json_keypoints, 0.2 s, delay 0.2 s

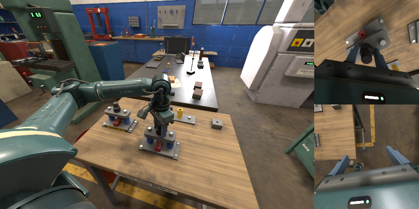R 418 -280 243, 40 16 -90, 38 -92 0, 110. L 412 209 115, 0 0 -100, 49 87 0, 45. Base. Camera 105 44 492, 71 41 -57, 50 -86 0
{"right": {"points": [369.8, -299.4, 351.0, 392.7, -219.6, 242.7, 442.4, -339.7, 242.7]}, "left": {"points": [412.3, 208.8, 235.4, 427.9, 237.2, 115.4, 395.9, 180.7, 115.4]}, "base": [0.0, 0.0, 0.000]}

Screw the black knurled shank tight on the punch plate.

{"right": {"points": [369.6, -299.6, 351.0, 392.5, -219.8, 242.7, 442.2, -339.9, 242.7]}, "left": {"points": [411.7, 209.8, 272.2, 437.5, 257.4, 152.2, 385.0, 162.8, 152.2]}, "base": [-0.1, -0.1, 0.000]}
